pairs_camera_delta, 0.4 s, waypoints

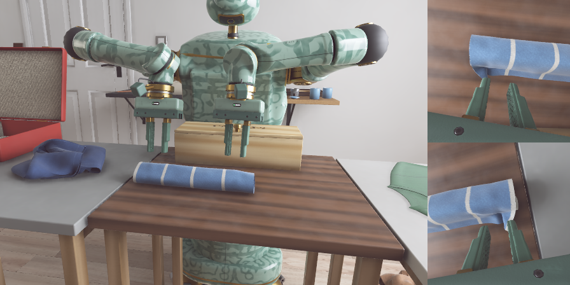R -139 12 722, -5 100 5, -98 -6 17, 26. L 52 20 686, -8 99 8, -95 -10 29, 25. Base. Camera 272, 2 -97 -26

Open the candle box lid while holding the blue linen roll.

R: position x=-29 y=-22 z=-13 rotation rx=+6.0 ry=+7.5 rz=+0.2 | L: position x=-27 y=-3 z=-12 rotation rx=+0.6 ry=+28.1 rz=+6.3 | base forward=+0 left=+0 turn_left=+0.0
